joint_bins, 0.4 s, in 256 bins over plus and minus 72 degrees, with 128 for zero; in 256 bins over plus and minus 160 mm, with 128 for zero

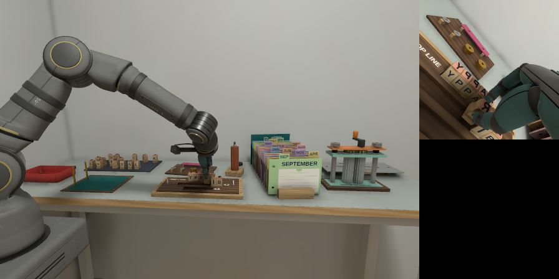R joints 44 31 -27 98 74 58 -111, 372 -378 54, 18 -1 -98, 98 0 18, 6, tips 13 27 104, 13 54 105, 6 38 53. Torso joints 441. Base. Camera -308 -474 292, 98 12 -18, 12 -99 -2

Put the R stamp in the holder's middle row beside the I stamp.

128 128 128 128 128 128 128 0 128 128 128 128 128 128 128 128 128 128 128 128 128
